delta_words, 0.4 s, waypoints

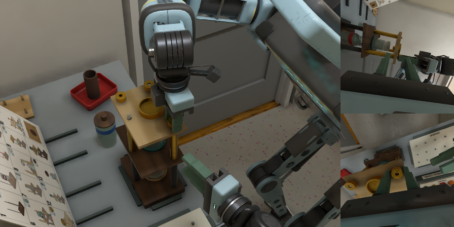R 0 770 649, 0 100 0, 37 0 -93, 32. L 32 794 544, -64 0 77, 1 -100 1, 36. Camera 1066, -1 75 66, 100 1 0

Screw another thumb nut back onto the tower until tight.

R right 0 ccw 17 close 13 L right 0
